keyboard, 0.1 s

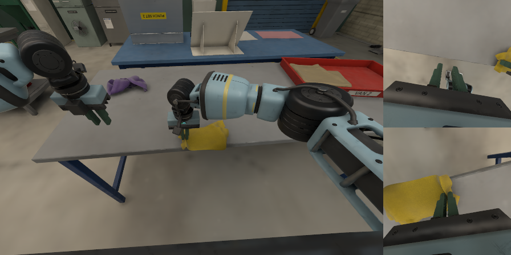R -28 447 351, 1 100 0, -100 1 -6, 5. L -287 312 309, 0 99 11, 100 0 4, 24. Base. Head -3 48. Camera 482, 0 74 67, 100 0 0

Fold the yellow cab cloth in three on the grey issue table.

R> a3 f4 x1
